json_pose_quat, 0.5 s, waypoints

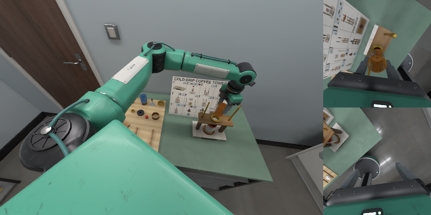R 487 -313 1147, 0 0 -100, 0 -100 0, 110. L 638 34 1013, 0 0 -100, -71 -70 0, 51. Base. Head 38 49. Camera 118 46 1475, 51 41 -76, 62 -78 0
{"right": {"position": [0.487, -0.313, 1.147], "rotation": [0.001, -1.000, 0.000, 0.001], "gripper": 0.110}, "left": {"position": [0.638, 0.034, 1.013], "rotation": [0.001, 0.923, -0.385, 0.001], "gripper": 0.051}, "base": [0.000, 0.000, 0.000], "head": [0.668, 0.854]}

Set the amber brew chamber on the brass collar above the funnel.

{"right": {"position": [0.487, -0.313, 1.148], "rotation": [0.000, -1.000, 0.000, 0.001]}, "left": {"position": [0.639, 0.032, 1.006], "rotation": [0.001, 0.923, -0.385, 0.002], "gripper": 0.045}}
